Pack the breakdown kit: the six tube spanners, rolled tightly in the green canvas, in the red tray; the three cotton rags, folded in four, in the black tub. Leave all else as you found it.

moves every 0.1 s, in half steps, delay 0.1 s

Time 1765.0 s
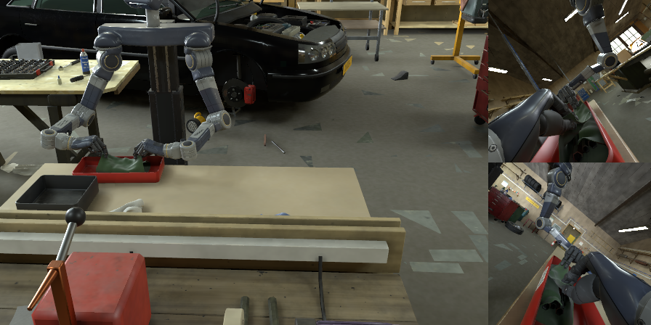C525 R348719724565576501576435501000t515539625i523548625m508548626r490543556l478542551e307698794 L384721722424564510564577492000t514459626i524451625m507451626r490457556l478458551e470703780

R502496504 L500494506
R500494506 L502494507
R500494506 L502496507
R502496507 L502496507
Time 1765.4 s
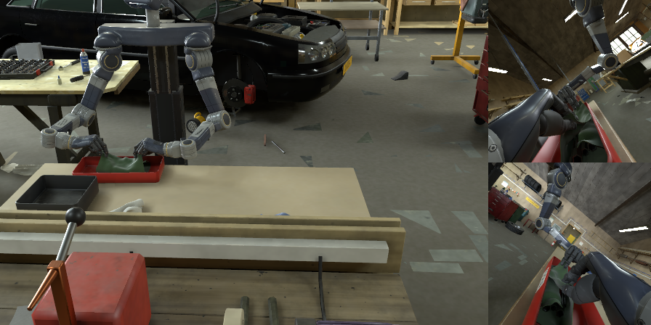C525 R349718725564576501576435501000t515539625i523548625m508548626r490543556l478542551e308698795 L384720723424564510564577492000t514459626i524451625m507451626r490457556l478458551e470703782

R502496507 L502496507
R502496507 L502494507
R502496507 L500494508
hold
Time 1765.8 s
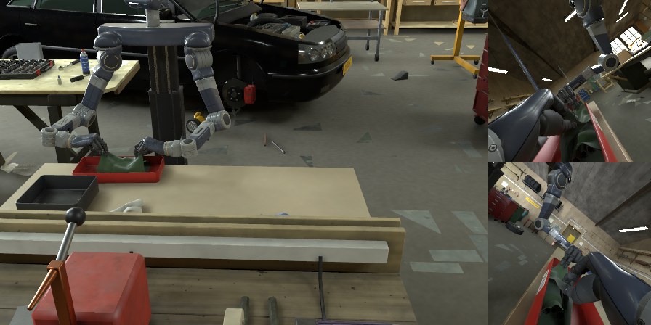C525 R349718726565576501576435501000t515539625i523548625m508548626r490543556l478542551e308699796 L384719724424564510564577492000t514459626i524451625m506452626r490457556l478458551e470704783

R502496504 L500496506
R502496504 L502496504
L502498504
R500498503 L502498504
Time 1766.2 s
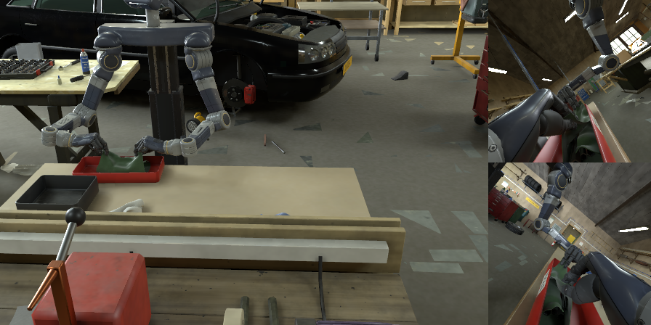C525 R349717726565576501576435501000t515539625i523548625m508548626r490543556l478542551e308699796 L384719725424564510564577492000t514459626i524451625m506452626r490457556l478458551e470704783

hold
hold
hold
hold
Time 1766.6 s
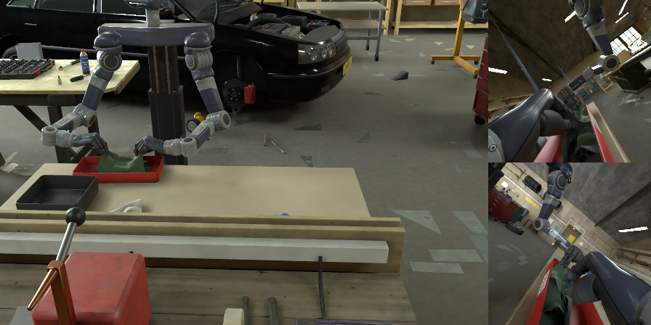C525 R349717726565576501576435501000t515539625i523548625m508548626r490543556l478542551e308699796 L384718725424564511564577492000t514459626i524451625m506452626r490457556l478458551e470704784

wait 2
R500498503 L502498504
R502496504
R502496507 L500496506
R502496507 L500494508
R502494507 L500494508
